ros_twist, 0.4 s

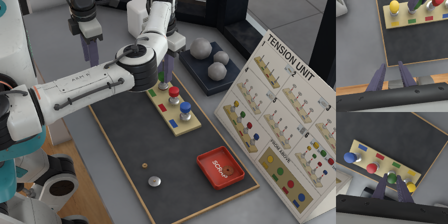R 500 82 83, 0 0 -100, -46 89 0, 29. L 304 160 124, 0 0 -100, 14 -99 0, 42. Base. Camera 164 -927 1066, 22 64 -73, 95 -32 1

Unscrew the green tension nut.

right_twist: {linear: {x: 0.000, y: 0.000, z: 0.000}, angular: {x: 0.00, y: -0.02, z: 2.26}}
right_gripper: {position: 0.025}
left_twist: {linear: {x: 0.000, y: 0.000, z: 0.000}, angular: {x: 0.00, y: 0.00, z: 0.00}}
left_gripper: {position: 0.042}
cmd_vel: {linear: {x: 0.000, y: 0.000}, angular: {z: 0.000}}
